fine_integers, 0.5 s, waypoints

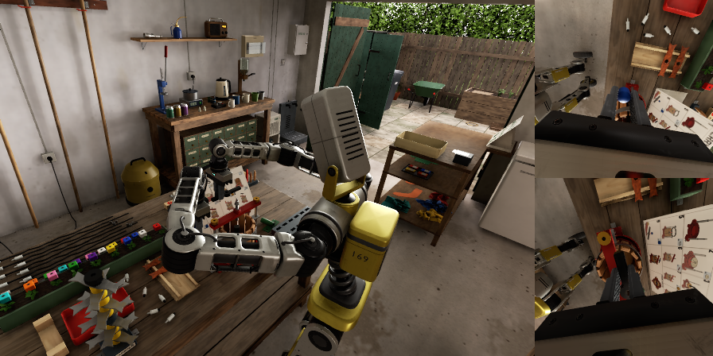R 517 18 1108, 1 2 -100, 98 -18 0, 15. L 450 210 1098, 0 0 -100, 97 -23 0, 21. Base. Camera -132 730 1743, 45 -74 -50, -84 -54 6
51746,1793,110809,-24094,-20039,-255,1478,44985,21027,109774,24635,19471,21,2081,0,0,0

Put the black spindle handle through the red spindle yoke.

48557,93,110457,-24096,-20030,-237,49,44983,21026,109770,24635,19473,20,6,1,3,4
